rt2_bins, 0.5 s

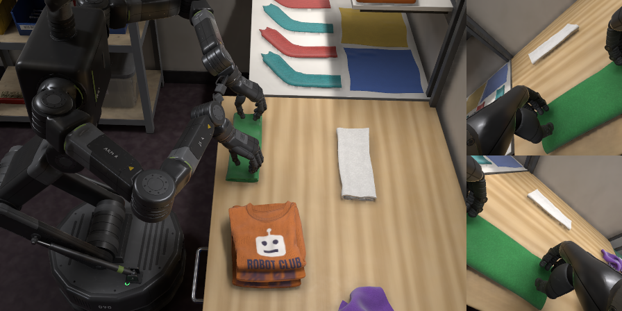R 500 -109 845, -3 2 -100, 100 -3 -3, 24, tips 15 27 124, 21 66 126, 4 66 125, -13 67 122, -28 69 109. L 510 89 847, -3 -2 -100, -100 3 2, 24, tips 15 -27 124, 21 -66 125, 4 -66 125, -13 -67 122, -28 -69 109. Base. Camera 511 -1157 2009, -3 68 -74, 100 4 0

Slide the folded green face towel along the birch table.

0 126 130 119 125 125 127 190 128 128 128 128 128 128 128 128 128 128 128 128 128 128 128 125 126 119 132 125 126 191 128 128 128 128 128 128 128 128 128 128 128 128 128 128 128 128 128 128
